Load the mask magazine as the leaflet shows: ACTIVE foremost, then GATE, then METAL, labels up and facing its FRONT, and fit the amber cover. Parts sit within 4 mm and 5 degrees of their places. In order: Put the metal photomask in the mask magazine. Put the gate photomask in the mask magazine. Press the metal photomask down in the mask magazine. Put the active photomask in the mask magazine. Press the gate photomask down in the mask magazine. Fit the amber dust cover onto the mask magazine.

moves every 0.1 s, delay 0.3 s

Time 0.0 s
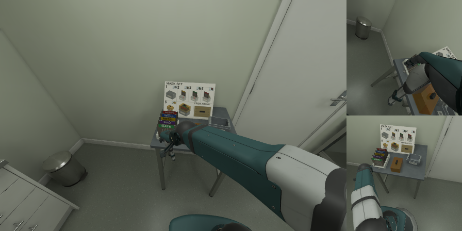C538 R496616336499600499448500586096t515488623i521606624m504606625e559535242 E505538

hold
B500500498
B501500493
B501500486
B502500478
B502500471
B503500464
R501500501 B504500458
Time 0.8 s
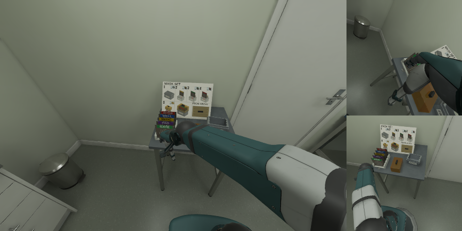C538 R496616336499600499449500586096t515488623i521606624m504606625e559535242 E505538

B505500452
B505500445
B505500439
B506500434
B507500430
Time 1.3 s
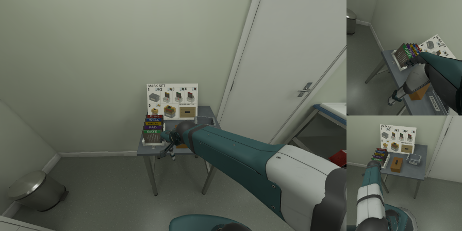C538 R496616336499600500449500586096t515488623i521606624m504606625e559535242 E505538

B507500425
R501500500 B507500421
B507499418
B508499415
B508499413
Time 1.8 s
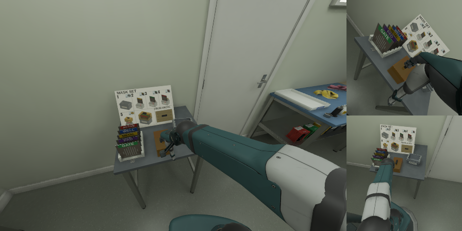C538 R496616336499600500449500586096t515488623i521606624m504606625e559535242 E505538

B508499412
B508499410
B509499410
B509499410
B508499412
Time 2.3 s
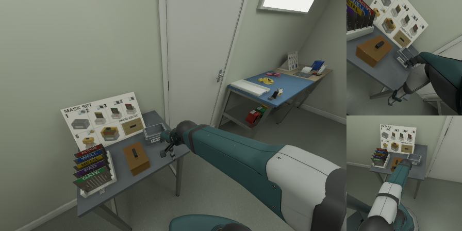C538 R496616336499600500449500586096t515488623i521606624m504606625e559535242 E505538

B508499413
B508499415
B507499417
B507499421
B507499425
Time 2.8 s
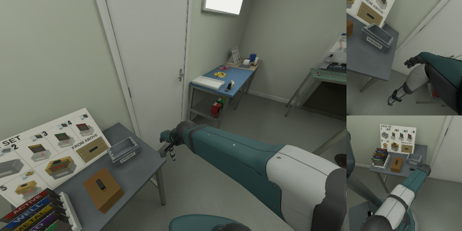C538 R496616336499600500449500586096t515488623i521606624m504606625e559535242 E505538

B507499429
B506499433
B505500438
B505500444
R500500500 B504500450
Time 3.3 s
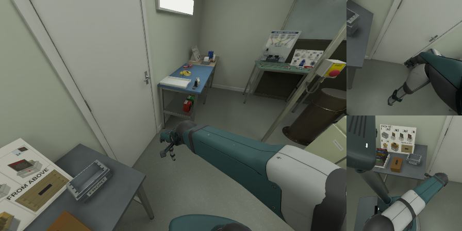C538 R496616336499600500449500586096t515488623i521606624m504606625e559535242 E505538

B504500456
B503500463
B503500470
R500500500 B502500477
B501500484
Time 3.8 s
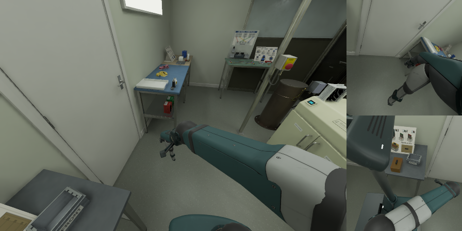C538 R496616336499600500449500586096t515488623i521606624m504606625e559535242 E505538

R499500499 B501500491
B498500497
B491500500
B480500500
B469500499
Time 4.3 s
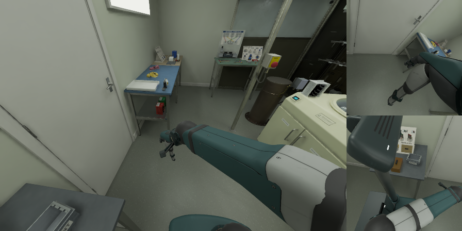C538 R496616335499600499448500586096t515488623i521606624m504606625e559535242 E505538

B459500499
B451500499
B443500499
B437500498
B432500498
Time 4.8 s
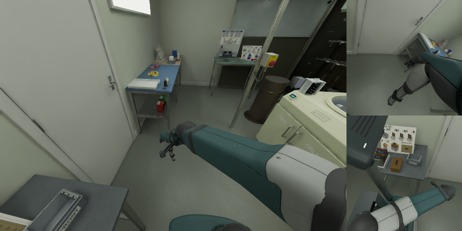C538 R496616335499600499448500586096t515488623i521606624m504606625e559535244 E505538

B430500498
B428500499
B428500499
B430500499
B435500499
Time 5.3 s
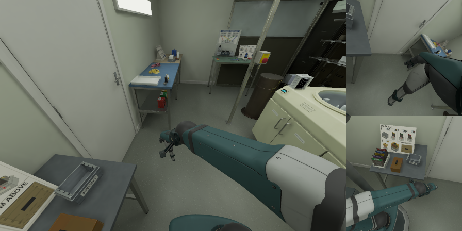C538 R496616336499600499448500586096t515488623i521606624m504606625e559535246 E505538

B440500499
R500500501 B447500499
B455500499
B465500499
B475500499
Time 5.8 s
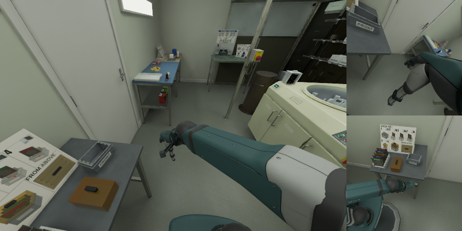C538 R496616336499600500448500586096t515488623i521606624m504606625e559535245 E505538

B486500500
hold
hold
hold
hold
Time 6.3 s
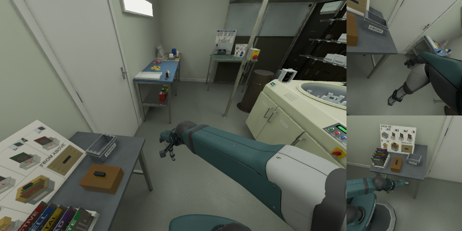C538 R496616336499600500448500586096t515488623i521606624m504606625e559535243 E505538

B500500500 E501500
E514502
E539507
E573513
E607520
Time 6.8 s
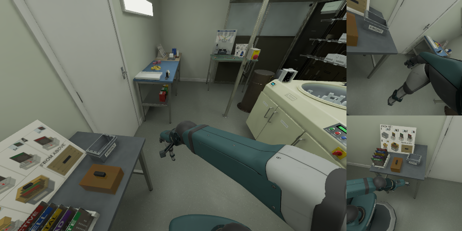C538 R496616336499600499449500586096t515488623i521606624m504606625e559535242 E505538

E634524
E650527
E652527
E642526
E620522
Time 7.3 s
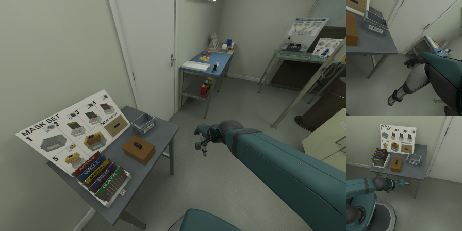C543 R544614330499600500491500600096t515488623i521606624m504606625e559533218 E531543

E588516
hold
hold
hold
hold
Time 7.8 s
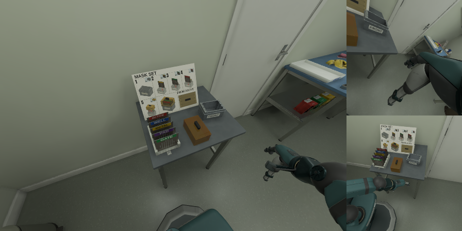C549 R597612287499600500554500584096t515488623i521606624m504606625e541531189 E568549

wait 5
Ri501500500m501500500
Ri502500500m502500500
hold
hold
hold
Ri501500500
hold
R497500502500499500500t500508501i501489501m500492500
R487498508500495500500t500511501i500485501m500488500
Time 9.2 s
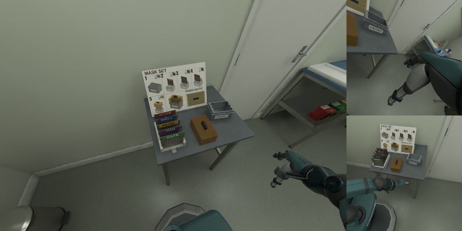C550 R599612282499600500558500582096t515488623i523606624m506606625e538531188 E571550

R474497516501491500500t500513501i500486501m500488500
R462495523501487500500t500512500i500489500m500488500
R455495527501485500500t500512500i500489500m500488500
R451494530501484500500t500512500i500490500m500488500
R449495530501484500500t500512500i500489500m501488500
R448494530501484500500t500511500i500488500m501488500
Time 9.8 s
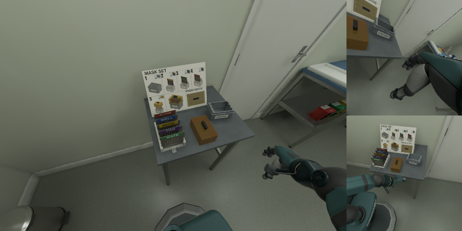C550 R588610289500600501546499589071t515503624i524587626m506591625e541531186 E571550

R447494531502484500500t500510500i500488500m500488500
R447494531502485500500t500509500i500487500m500488500
R447495530502486501500t500510500i500494500m500488500
R447495530501487501500t500510500i500494500m500495500
R447494530501487501500t500506500m500495500
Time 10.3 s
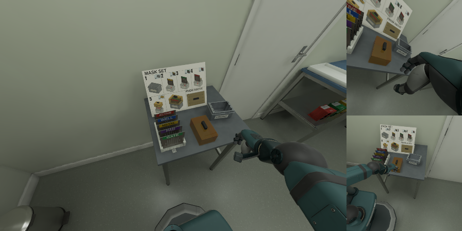C550 R567607302500600502522498597039t515519624i524571626m507574625e545530190 E571550

R447494530502487501500t500502499i500495499m500497499
R447494529502488501500t500500499i500498500m500498500
R447494529502489501500t500502499i500498499m500499499
R448495529501489501500t500507499i499497499m500497499
R448495529501490501500t501512497i499495498m499495498
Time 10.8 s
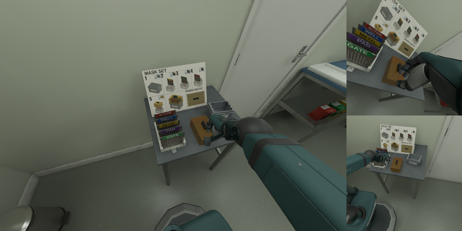C550 R542605317499600504499496600018t515530624i524562626m507563625e548529201 E571550

R448495529502491501500t501511497i499495498
R448494529502491501500t500496501i500503501m500502501
R450499528502492501500t499493503i501505502
R455512526502493501500
R463523521501495501500
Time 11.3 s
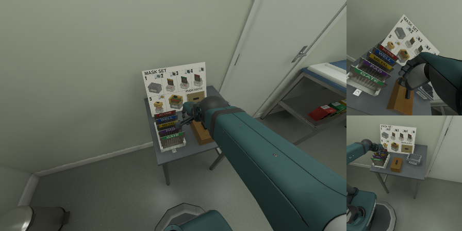C550 R514601333498600506479494598001t516540621i523556623m506558623e543531221 E571550

R477527512501497501500
R489524504
R497513500501499500500
R499505499
hold
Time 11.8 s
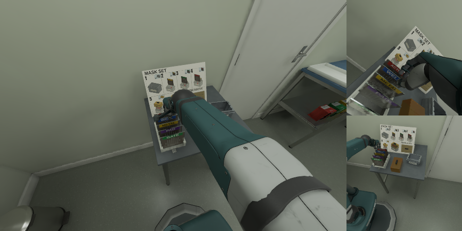C550 R497610343497600507470492595014t515532625i524561626m506561625e537536233 E571550

hold
R501506497
R503514495
R503518495
R502517497
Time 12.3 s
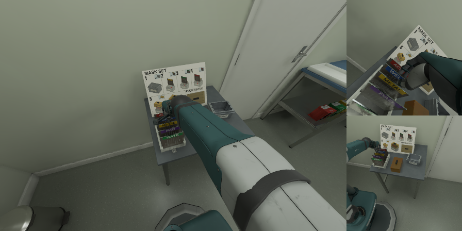C550 R496612343497600507469492595014t515532625i524561626m506561625e537536233 E571550

R500514499
R500510500t500506500i500494500m500495500
R500506500
R500504499t500506500i500494500m500495500
Rt500506500i500493500m500495500
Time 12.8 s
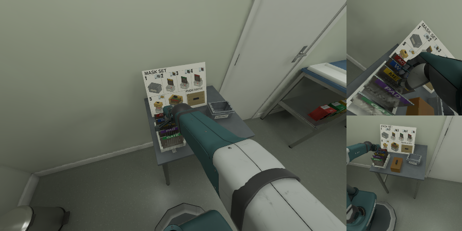C550 R497620342497600507470492595014t515532625i524561626m506561625e537536234 E571550

Rt500505500m500495500
Rt500505500m500495500
Rt500505498i499496498m500499499
R501498500t501511496i498494498m500498498
R501491500t502516494i497493497m499496497
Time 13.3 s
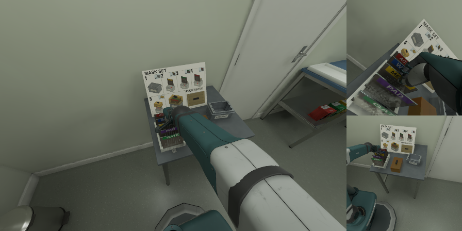C550 R497622342497600507470492595000t515539625i525553627m506554626e537537235 E571550

R501480500t502516494
R500466500i498494497
R500454500
R500446500
R501444500
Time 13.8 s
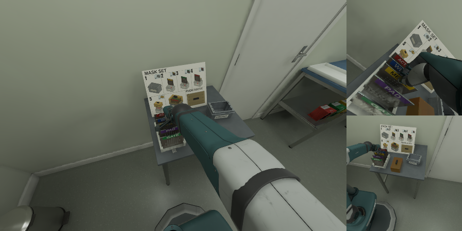C550 R497618342497600507470492595000t515539625i523551626m506553625e537536233 E571550

R505448505500501500500
R512457511500503500500
R525474522500506500500i499497498m500495497
R535490531500508500500
R541499536500509500500
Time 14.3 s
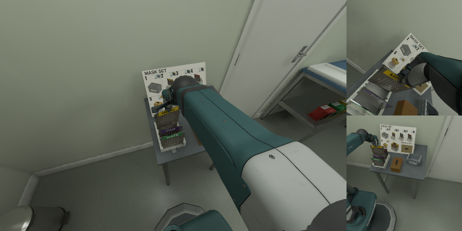C550 R498592343497600508470492595000t514539625i523550625m506554625e539534228 E571550

R542501537500509500500
R543500536500508500500
R542500535501508500500
R535500529501506500500
R526500521501504500500
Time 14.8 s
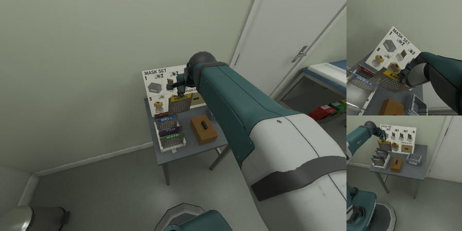C550 R514586358498600507483492598000t514540625i523550625m506554625e541538239 E571550

R515499511
hold
R502499499500500500500
R501500499
hold
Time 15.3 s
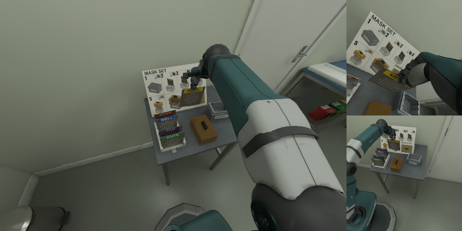C550 R529586371498600508492492599000t514540625i523550625m506554625e543545250 E571550

R500500500 B501500500
B509500500
B524500500
B540500500
B551500500
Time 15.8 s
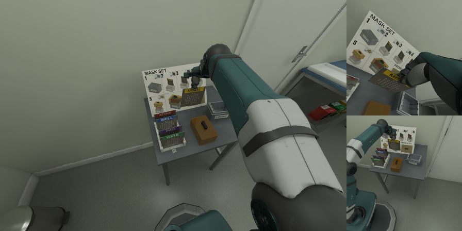C550 R529586371499600508492492599000t514540625i523550625m506554625e544545251 E571550

B554500500
B549500500
B536500500
B520500500
hold
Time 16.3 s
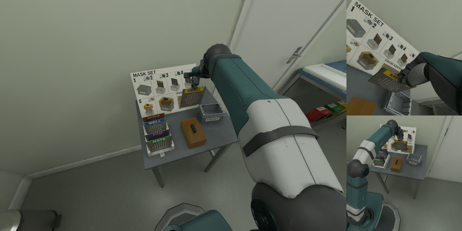C550 R529586371499600508492492599000t514540625i523550625m506554625e543545250 E571550

hold
Ri500498499
hold
hold
hold
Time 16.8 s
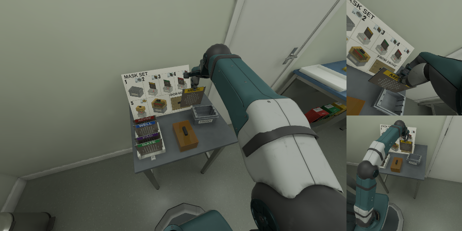C550 R529586371499600508492492599000t514540625i523550625m506554625e544545251 E571550

R511502504500502500500
R523504510499504500500
R535507516499505500500
R542510518499506499500
R544516518499506499500
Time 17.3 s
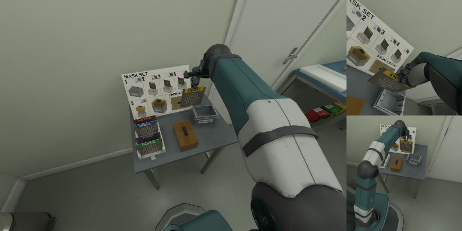C550 R532586372499600508494492600000t514540625i524550626m506554625e545546253 E571550

R539521516499505499500
R526523510500504500500
R513521504500502500500
R504513500
hold
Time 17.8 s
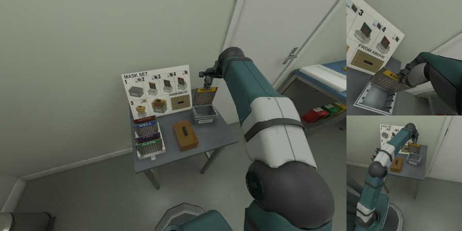C550 R551594381500600505504495600000t514540625i524550626m506554625e550554261 E571550

Rt504516494
hold
hold
hold
R500500500
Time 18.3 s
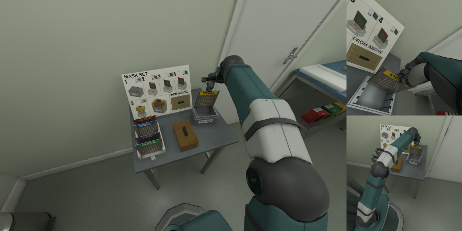C550 R553599381500600505505495600000t514540625i524550626m506554625e551554261 E571550

R499502500
R499504500
R500504500
R502503499
R503503499
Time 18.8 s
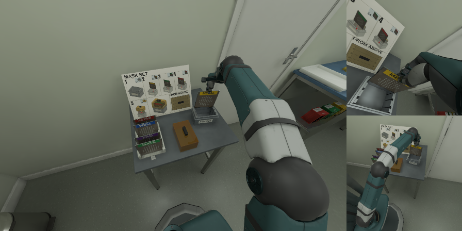C550 R552600381500600505505495600000t515540625i524551626m506554625e551554261 E571550

R503503500
R501504500
R500506500
R499507499
hold
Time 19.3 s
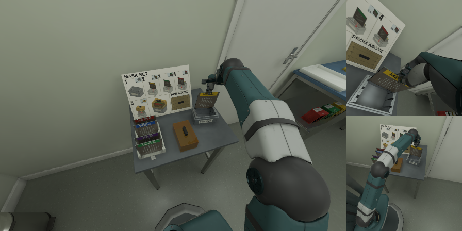C550 R553602382501600505505495600000t515540625i524551626m506554625e551554261 E571550

R500501500
hold
hold
R499507499
R499514499
R498517499
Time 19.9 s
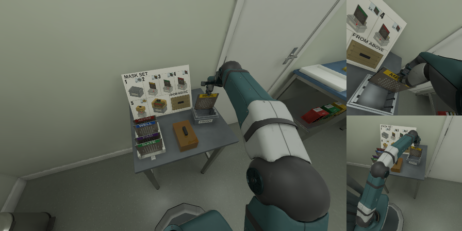C550 R553604382501600505505495600000t515540625i524551626m506554625e551554261 E571550

R498517499
R498519499
R498520499
R498519500
R499516499
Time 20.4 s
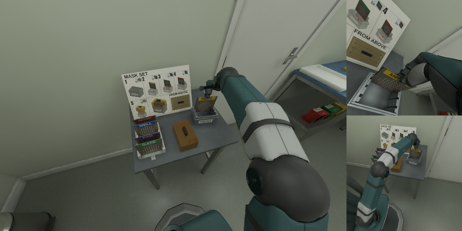C550 R552611381500600505505495600000t515540625i524551626m506554625e551554261 E571550

R499512499
R500508499
R500504500
hold
hold
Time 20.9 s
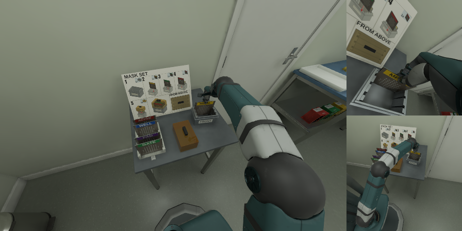C550 R552619381500600505504495600000t515540625i524551626m506554625e550555262 E571550

Rt502508498i500499500m500497499
Rt499500500i500501500m500499500
Rt500498500i500502501m500502500
Rt500496500i500504501m500504500
Rm500504500
R500500499
Ri500504500m500499500
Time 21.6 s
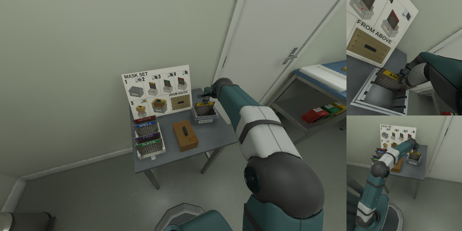C550 R552620381500600505504495600000t514538625i524551626m507555625e550555262 E571550

Ri500507500
hold
Ri501507500
Rt500501499i500501499
Ri500499499
